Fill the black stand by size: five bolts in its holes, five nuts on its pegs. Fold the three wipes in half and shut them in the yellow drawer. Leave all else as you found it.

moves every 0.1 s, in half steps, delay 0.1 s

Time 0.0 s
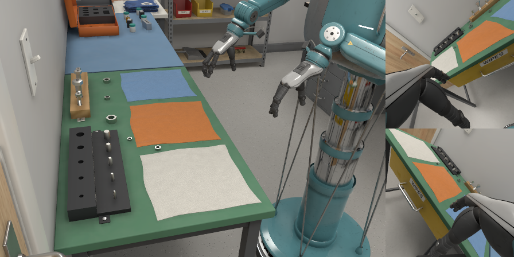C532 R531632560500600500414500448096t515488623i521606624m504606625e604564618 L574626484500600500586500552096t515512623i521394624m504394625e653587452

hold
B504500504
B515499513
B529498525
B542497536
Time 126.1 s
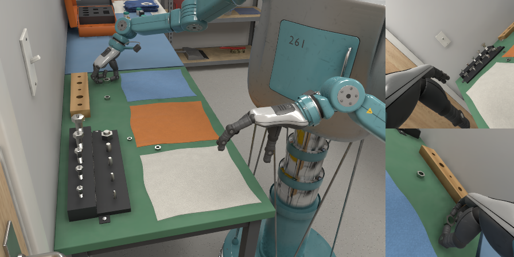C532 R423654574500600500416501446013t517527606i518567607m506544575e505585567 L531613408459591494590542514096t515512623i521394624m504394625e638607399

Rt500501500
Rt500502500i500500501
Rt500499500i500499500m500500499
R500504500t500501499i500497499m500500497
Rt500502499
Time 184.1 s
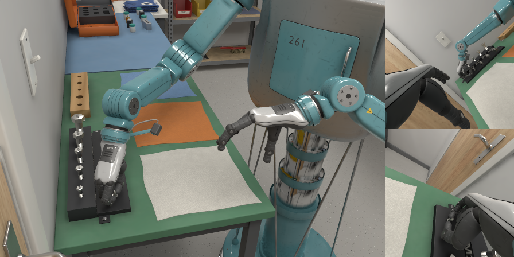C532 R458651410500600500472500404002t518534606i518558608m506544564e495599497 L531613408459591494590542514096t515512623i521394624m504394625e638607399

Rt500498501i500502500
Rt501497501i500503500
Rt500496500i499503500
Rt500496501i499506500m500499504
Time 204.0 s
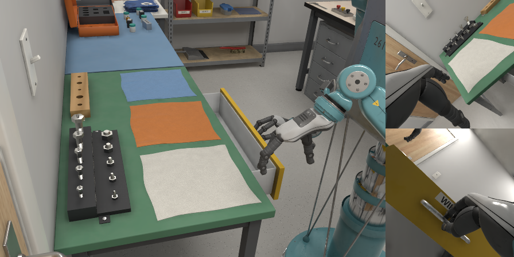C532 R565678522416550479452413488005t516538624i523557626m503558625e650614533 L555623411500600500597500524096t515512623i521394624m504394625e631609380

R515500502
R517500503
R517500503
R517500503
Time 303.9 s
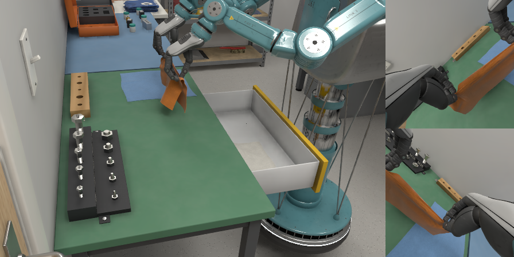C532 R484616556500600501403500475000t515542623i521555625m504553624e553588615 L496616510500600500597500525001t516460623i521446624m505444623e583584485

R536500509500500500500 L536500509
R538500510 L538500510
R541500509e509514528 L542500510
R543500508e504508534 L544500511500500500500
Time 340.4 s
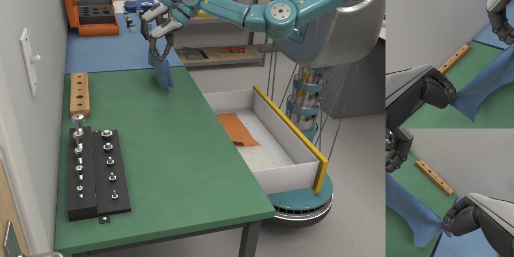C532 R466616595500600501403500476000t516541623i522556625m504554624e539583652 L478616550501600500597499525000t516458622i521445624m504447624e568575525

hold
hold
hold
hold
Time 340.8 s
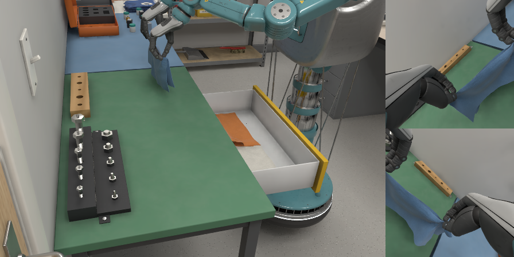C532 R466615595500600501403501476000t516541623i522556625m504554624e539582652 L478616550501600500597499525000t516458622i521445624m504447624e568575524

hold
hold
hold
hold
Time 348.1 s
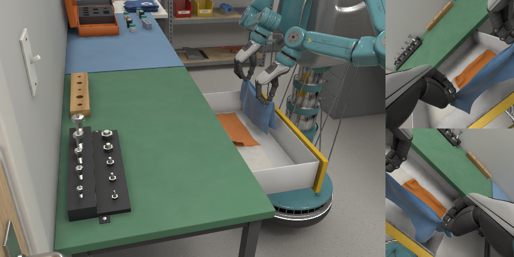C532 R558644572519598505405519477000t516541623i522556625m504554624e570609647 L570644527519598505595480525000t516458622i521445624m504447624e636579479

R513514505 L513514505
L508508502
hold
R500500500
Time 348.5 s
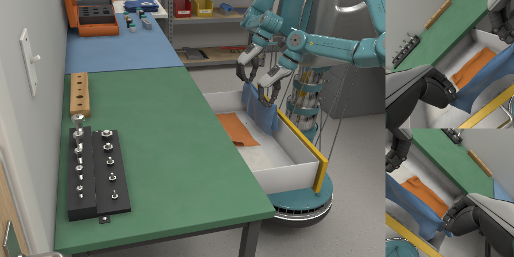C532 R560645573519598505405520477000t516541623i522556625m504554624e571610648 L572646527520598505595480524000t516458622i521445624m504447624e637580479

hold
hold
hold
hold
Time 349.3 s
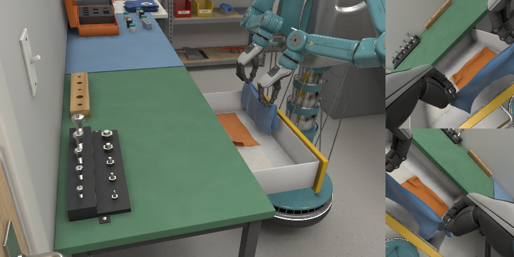C532 R560646573519598505405520477000t516541623i522556625m504554624e571610648 L572646527520598505595480524000t516458622i521445624m504447624e637580479

R500502500 L500502500
R502506501 L502506501
R502508501e495498504 L503510502
R502510501 L503510502
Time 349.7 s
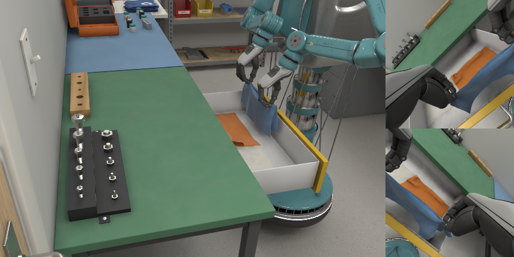C532 R560647573519598505405520477000t516541623i522556625m504554624e571610648 L572647527520598505595480525000t516458622i521445624m504447624e637580479

R502512501m500498499 L502512501
R504514500 L502512501
R503512499 L503512499
R502510501 L503512499
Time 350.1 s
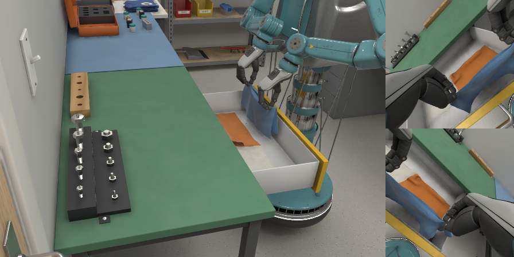C532 R561649573519598505405520477000t516541623i522556625m504554624e572610648 L572649527520598505595480524000t516458622i521445624m504447624e638581480

R502510501 L500512500e496500500
R500512500 L500512500
R500512500 L500510500
R500512500 L502512501
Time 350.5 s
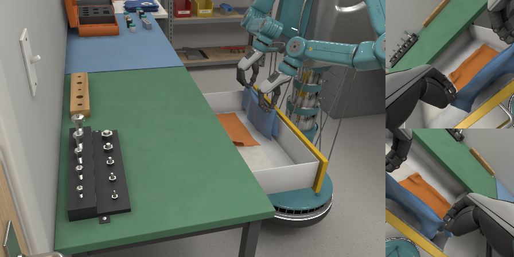C532 R561651573520598505405520477000t516541623i522556625m504554624e572611649 L573652527520598505595480524000t516458622i521445624m504447624e637581480

R500512500 L500512500
R500512500 L500512500
R500512500 L500512500
R497512501 L498512499
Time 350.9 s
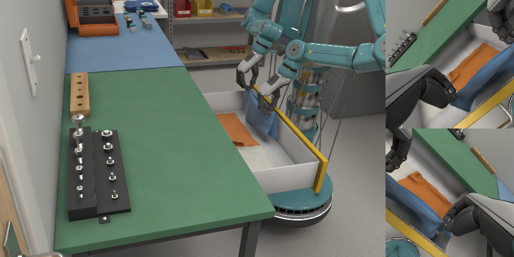C532 R561654573520598505405520477000t516541623i522556625m504554624e573611649 L573654527520598505595480525000t516458622i521445624m504447624e637582481

R496512500 L497512498
R496510500 L496510500
R497510498 L494510499
R494510499 L495510497
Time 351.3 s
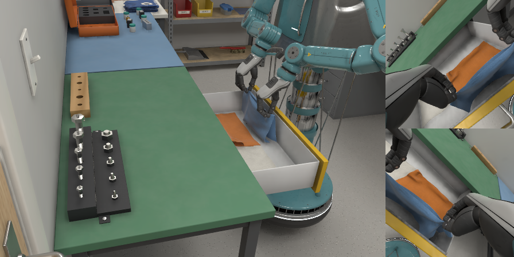C532 R560656573519598505405520477000t516541623i522556625m504554624e573611649 L572656527520598505595480524000t516458622i521445624m504447624e637584482

R492510498 L495510497
R492508498 L494508499
R494508499 L492508498
R494510499 L492510498
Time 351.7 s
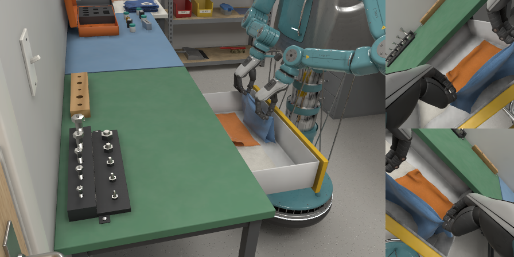C532 R559658572520598505405520477000t516541623i522556625m504554624e573611649 L570659527520598505595480524000t516458622i521445624m504447624e636585482

R492510498 L492510498
R492508498 L492508498
R492508498 L492508498
R492510498 L492508498
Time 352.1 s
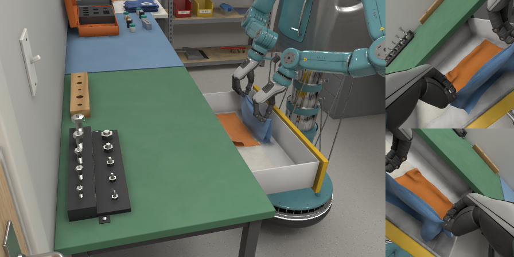C532 R557660572520598505405520477000t516541623i522556625m504554624e573611649 L569660526520598505595480525000t516458622i521445624m504447624e635586483

R492508498 L492508498
R492508498 L492508498
R491508500 L491508500
R491508500 L490508497
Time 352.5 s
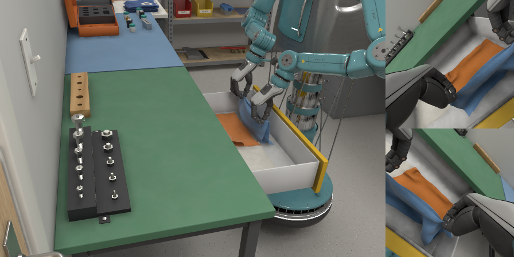C532 R555662572520598505405520477000t516541623i522556625m504554624e572611649 L567662526520598505595480524000t516458622i521445624m504447624e634587484

R490506497 L490508497
R490508497 L490508497
R492508498 L492508498
R492508498 L492506498
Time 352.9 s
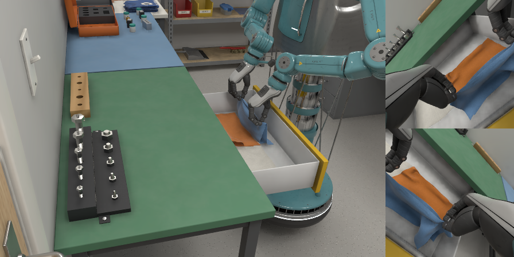C532 R554664571520598505405520477000t516541623i522556625m504554624e572610648 L565664526520598505595480525000t516458622i521445624m504447624e633588485

R490506497 L492506498
R490506497 L490508497
R491508500 L490508497
R491508500 L492508498
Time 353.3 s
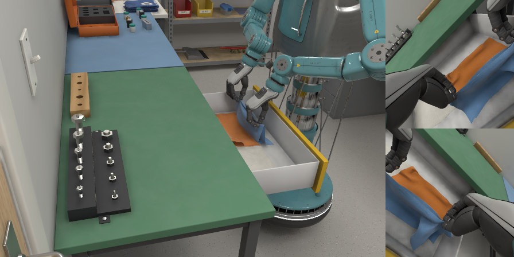C532 R551665571520598505405520477000t516541623i522556625m504554624e571610647 L563665525520598505595480524000t516458622i521445624m504447624e632589486

R491508500 L492508498
R490508497 L492508498
R492508498 L490506497
R492508498 L490508497
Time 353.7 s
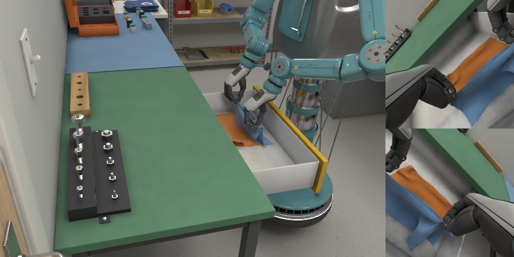C532 R550667570520598505405520477000t516541623i522556625m504554624e571610647 L562667525520598505595480524000t516458622i521445624m504447624e631590486

R492508498 L492508498
R490508497 L491508500
R490506497 L492508498
R492506498 L492508498
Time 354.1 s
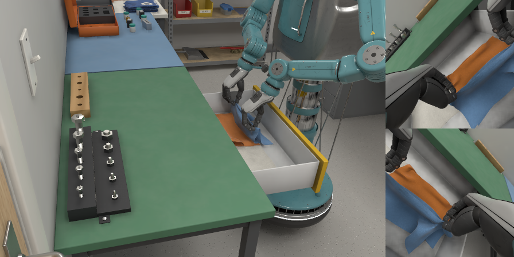C532 R548668570520598505405520477000t516541623i522556625m504554624e571609646 L559669524520598505595480524000t516458622i521445624m504447624e630591487

R492508498 L492506498
R492508498 L490508497
R489508499 L490508497
R489508499e489496499 L490508497
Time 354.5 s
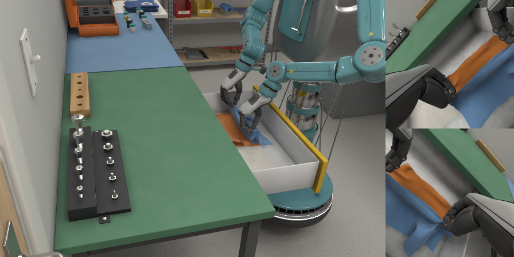C532 R546670569520598505405520477000t516541623i522556625m504554624e570609645 L558670524520598505595480524000t516458622i521445624m504447624e629592488

R492508498e489496499 L492506498
R491508500e495496497 L492508498
R492506498 L492508498
R492506498 L492508498
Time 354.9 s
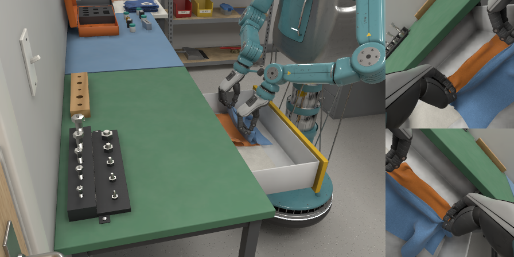C532 R544672569520598505405520477000t516541623i522556625m504554624e569608644 L556672523520598505595480525000t516458622i521445624m504447624e627593489

R492508498 L491508500
R489508499 L489508499
R490508497 L490508497
R490508497 L490506497
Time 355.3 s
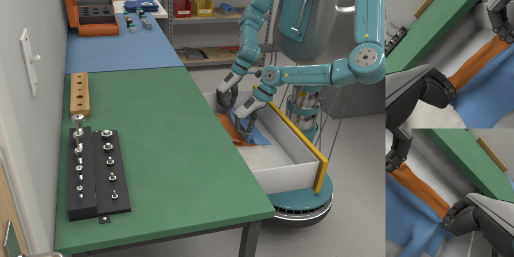C532 R542673568520598505405520477000t516541623i522556625m504554624e569608643 L554673523520598505595480524000t516458622i521445624m504447624e626594490

R490506497e489494496 L490506497
R490506497e485492498 L492506498
R491508500e488492498 L492508498
R491508500e491492495 L490508497
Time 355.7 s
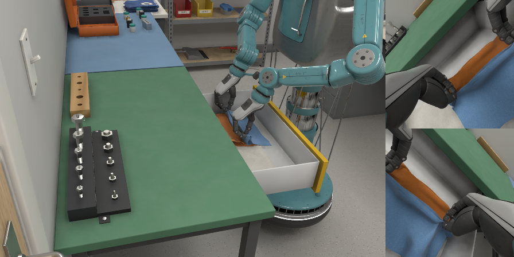C532 R540675568519598505405520477000t516541623i522556625m504554624e566606642 L552675522520598505595480525000t516458622i521445624m504447624e625595491

R492506498e491492495 L490508497
R492508498e491492495 L490508497
R490508497e491492495 L492508498
R490506497e490492494 L492506498
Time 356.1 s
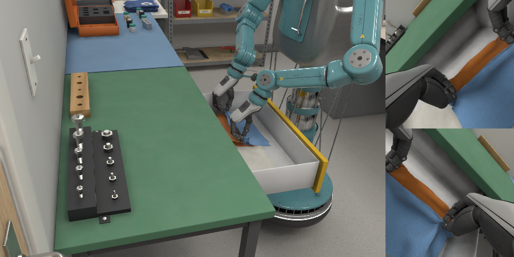C532 R538676567519598505405520477000t516541623i522556625m504554624e565605641 L550677522520598505595480524000t516458622i521445624m504447624e623596492

R492508498e491492495 L490506497
R489506499e491492495 L489506499
R489506499e491490495 L490508497
R492508498e491490492 L492508498
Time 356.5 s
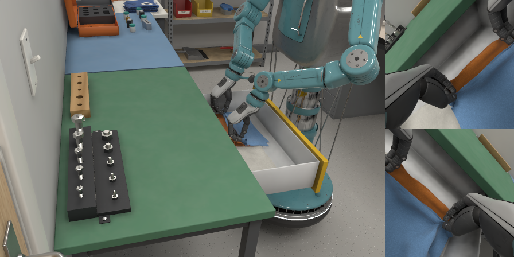C532 R537678567520598505405520477000t516541623i522556625m504554624e563603640 L548678521520598505595480524000t516458622i521445624m504447624e622596493

R490508497e491490492 L492506498
R492506498e492492493 L492506498
R492504498e491492495 L492506498
R494502499e493494496 L494504499
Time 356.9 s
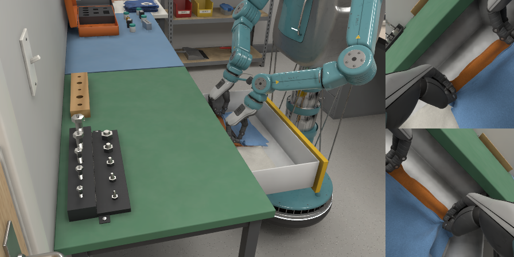C532 R535679566519598505405520477000t516541623i522556625m504554624e561601638 L546679521520598505595480524000t516458622i521445624m504447624e620597494

Re497496498
hold
hold
hold
Lt500495499i500505499
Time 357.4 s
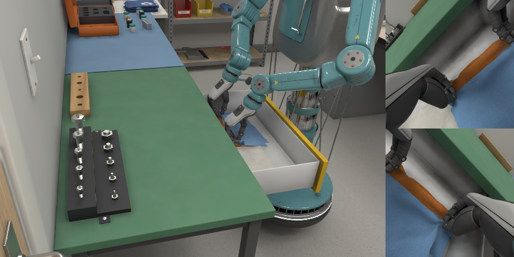C532 R535679566519598505405520477000t516541623i522556625m504554624e560601638 L546679521520598505595480524000t516458622i521445625m504447624e620597494

Rt500505499i499495499m500499500 Lt500497499i500503499m501500500
Rt500496501i499502500m500504501 Lt500498499
Rt499492501i499504500m500507501 Lt500501500i500500499m500498500
Rt500492501i500505500 Lt499506501i500497500m500495501
Lt499508502i500495501m499494501
Rt500498500m500501500 Lm500495501
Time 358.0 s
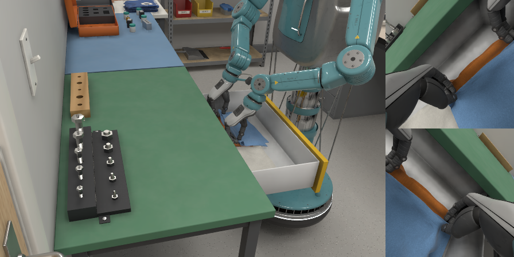C532 R535679566519598505405520477012t515534624i521560625m504560625e561601638 L546679521520598505595480524007t515464624i521441625m504442625e620597494

hold
Rt500496500i500503500m500503500 Lt500505500i500496500m500496500
Li500496500m500496500
Rt500497500m500503500 L500498500
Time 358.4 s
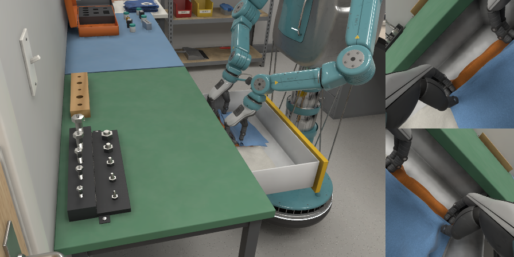C532 R535679566519598505405520477018t515530624i521563625m504563625e561601638 L546679521520598505595480524017t515469624i521437625m504437625e620597494

hold
Rt500497500i500504500m500504500 Lt500504500i500496500m500496500
hold
Rt500497500
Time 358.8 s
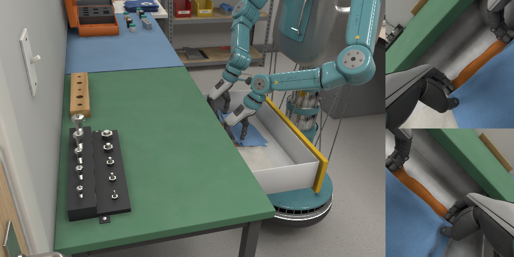C532 R535679566519598505405520477024t515528624i521566625m504567625e561601638 L546679521520598505595480524024t515472624i521433625m504434625e620597494

hold
Rt500497500i500503500m500503500 Lt501503500i500497500m500497500
R500498500
L500498500
hold
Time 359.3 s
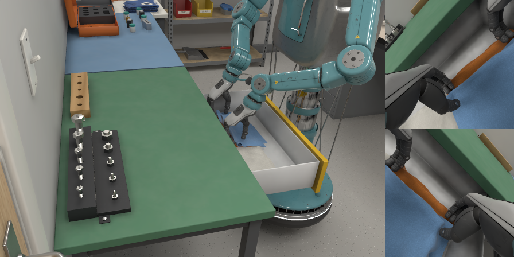C532 R535679566519598505405520477029t515525624i521569625m504569625e560601638 L546679521520598505595480524029t515475624i521431625m504431625e620597494

R500500500t500498500i500501500m500501500 Lt500502500i500499500m500498500
Rm500501500
R500498500 L500498500
R500496500 L500496500
R500494500 L500494500
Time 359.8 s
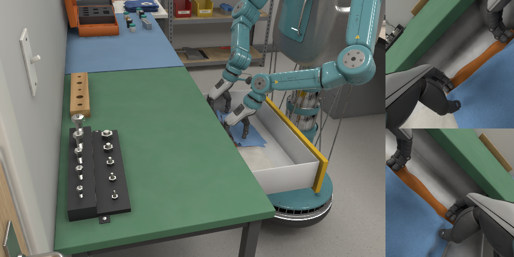C532 R535678566519598505405520477032t515523624i521570625m504571625e560601638 L546679521520598505595480524033t515477624i521430625m504429625e620597494

R502492501 L500492500
R502488501499500502500 L502490501499500502500
R502488501 L502488501
R502488501 L503488502
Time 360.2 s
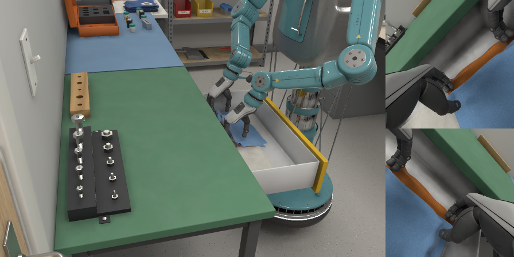C532 R535676567519598505405519477032t515523624i521570625m504571625e560601639 L546677521519598504595481525033t515477624i521430625m504429625e621596493

R502488501499500502500 L502488501501500503500
R502488501 L502488501
R503490499499500502500 L503490499
R501490498 L503490499499500502500
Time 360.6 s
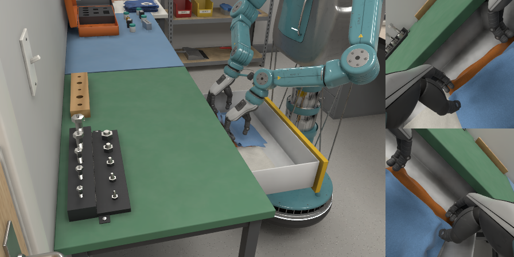C532 R535674566517598504405518476032t515523624i521570625m504571625e559601641 L547674521517598505595482525033t515477624i521430625m504429625e622595492

R500492500 L502492501
hold
L500500500
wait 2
R508490502500500504500 L506490501499500502500
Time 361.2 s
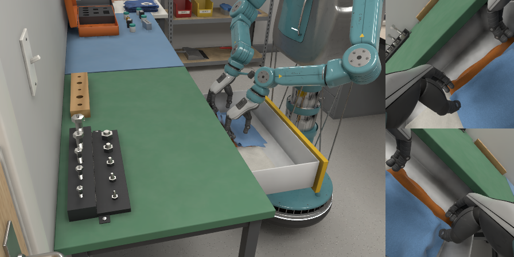C532 R535673567517598504404518476032t515523624i521570625m504571625e559601641 L547673521517598504595483525033t515477624i521430625m504429625e622595492

R514480503499500506500 L514480503500500504500
R520474505499500506500 L520472505499500506500
R522470506500500504500 L522468506499500506500e520482481
R527466506500500504500 L526466507498500503500
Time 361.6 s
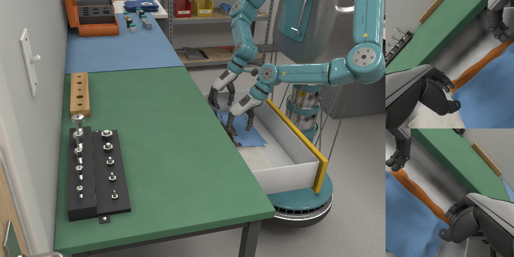C532 R539668567513599503404514476032t515523624i521570625m504571625e559601644 L551668522513599503596487525033t515477624i521430625m504429625e627593489

R526464507 L526462507498500503500
R528462507499500502500 L527462506
R527460506499500502500 L527462506
R526464507e493496508 L526464507502500501500
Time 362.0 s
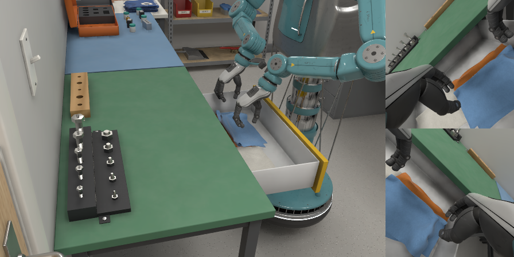C532 R544660569511599502404511476032t515523624i521570625m504571625e558602647 L556660523511599502596489525033t515477624i521430625m504429625e631589485

R522466506501500503500 L524466507
R520470505 L520472505499500502500
R517476503 L516478504
R510488503 L508486502
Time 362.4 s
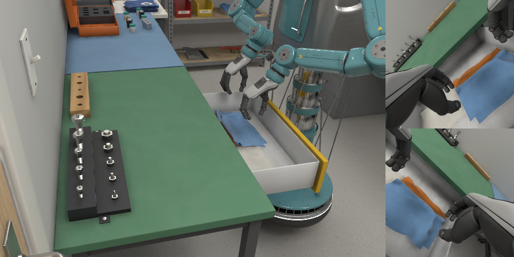C532 R549653570510599502403510476032t515523624i521570625m504571625e558601648 L560654524510599502596490525033t515477624i521430625m504429625e634585483

hold
R500500500 L500500500
hold
hold
hold
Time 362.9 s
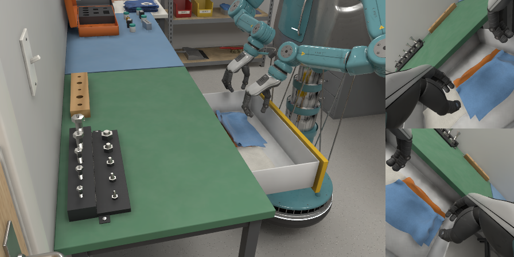C532 R549653570510599503403510476032t515523624i521570625m504571625e558601648 L561653524510599503596490525033t515477624i521430625m504429625e634585482

hold
R501500498
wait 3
R500494504t500498500i500502500m500502500 L510498503498500503500t500499500i500501500
R500490509t500497500i500503500m500503500 L521494507498500508500t500495500i499503500m500501500
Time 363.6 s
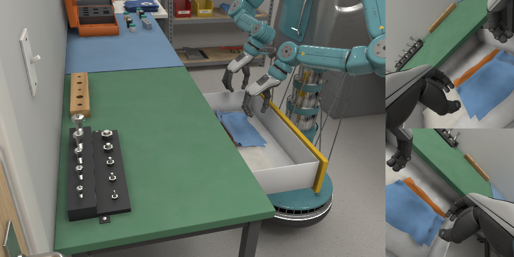C532 R549653570510599503403510476033t515523624i521571625m504571625e558601648 L561653525509600502596491525033t515477624i521430625m504429625e634585482

R498486515499500502500t500496500i500503500m500503500 L529492509498500512500t500500501i499500500m500499500
R499486518i500502500m500502500 L532492509496500516500t500496500i500503500m500502500
R498484520500500504500t501496500i500503500m500503500 L534492512496500516500t500499500i500501500
R498482520t501498500 L536492513495500518500m500501500
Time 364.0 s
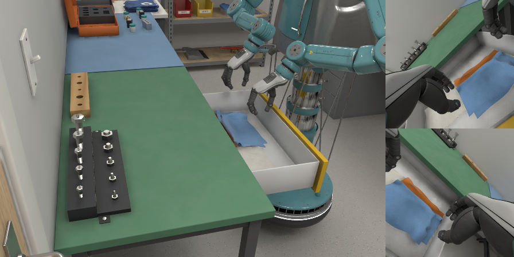C532 R549650573509600502403509476039t515519624i521574625m504574625e556601651 L566651526500600500597500525029t515474624i521432625m504430625e641583482

R499482522500500504500t500496500i500505500m500504500 L536494513496500519500t500494499i500504499m500501500
R499482522498500503500t500498500i500502500m500502500 L538496514495500520500t500498500i500503500m500504500
R500482525498500503500t500495500i500505500m500505500 L538496514494500522500
R499482527500500504500t500498500i500502500m500502500e488494525 L540496515494500522500t500499501i500502501m500504501e531496506
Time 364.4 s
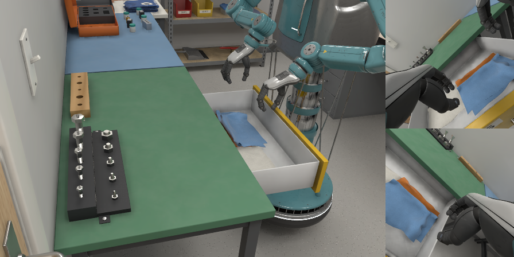C532 R549646577506600501403506476047t515516624i521578625m504578625e555601656 L573650529486599497596514525022t515470624i521435625m504433625e649582483

R497482530499500506500t500494500i500506500m500506500e488492525 L540498515494500522500t500501500i501500500m500499500
R497482530499500506500t500498500i500502500m500502500 L538500514493500524500t500495499i500503499m500501499
R498484533499500506500t500493500i500507500m500507500 L538502514493500524500t500497500i500503500m500504500
R498484533499500506500t500498500i500501500m500502500 L537504516493500524500t500497500i500503500m500502500
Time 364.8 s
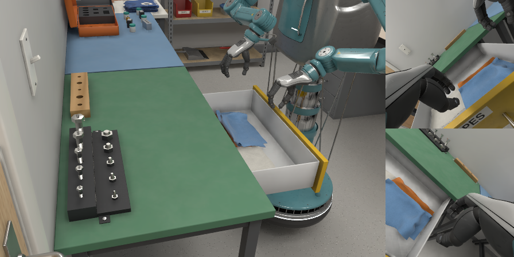C532 R548642585501600500403501476057t515511624i521583625m504583625e553600662 L582650532468594492591533524017t515468624i521438625m504435625e656582485

R497486535499500506500t500493500i500506500m500506500 L536504518493500524500t500501501i500500501
R496486537501500507500t500498500i500501500m500501500 L537508516493500526500t500497500i500505500m500504500
R496486537500500509500t500493500i500507500m500507500 L537510516493500526500t500496500
R497486537498500508500t500498500i500502500m500502500 L536514518493500524500t500495500i500506500m500505500
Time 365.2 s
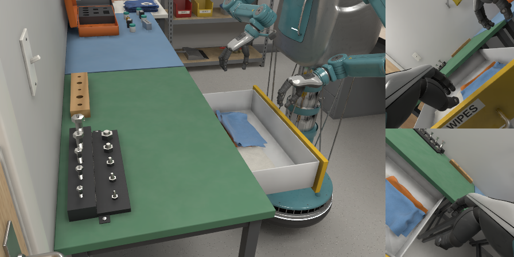C532 R547639592496600499403495476067t515506624i521588625m504588625e553599669 L589651535452587488584550522011t515466624i521442626m504439625e662585490

R497488537498500508500t500493500i500507500m500507500e495488538 L532516516493500524500t500496500i500506500m500505500
R495488538498500508500t500498500i500502500m500502500 L527516513493500524500t500496500i500506500m500505500
R493488537497500510500t500493500i500507500m500507500 L522518510493500524500t500496500i500505500m500505500
R496490537498500508500t500497500i500503500m500503500 L517520507494500522500t500496500m500505500
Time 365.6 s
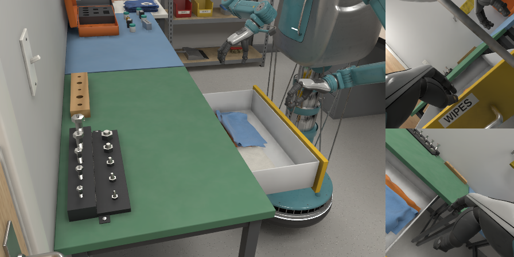C532 R546636600489599497404489476078t515500624i522593625m504593626e552597677 L594654538437576484574565519000t516461624i521448626m504445625e666590496

R496492537500500509500t500492500i500507500m500507500 L510522506494500519500t500496500m500504500
R494492536500500509500t500497500i500502500m500503500 L505524503494500519500t500496498i500504498m500502499
R495492534498500508500t501494499i499504500m500506500 L502530501495500518500t500491497i499507497m500503499
R496494532498500508500i499503500 L502536501495500518500m500502499
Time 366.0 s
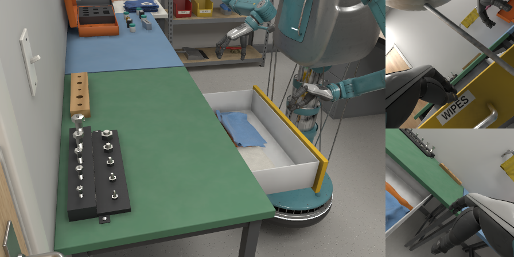C532 R545634606484599496404483476090t515494625i522599626m504599626e553595685 L596657539428567482565574517000t515459624i521449626m504449625e665596502

R496496532498500508500t500495499i500505499m500505500e501486531 L500540500496500516500t500496499i499503499m500501500
R496496528498500508500t500498500i500502500m500502500 L498542499497500514500t501497499
R495496525499500506500t500497499i500503499m500504499 L497540498498500512500
R497496521500500504500m500503500 L496534500497500510500
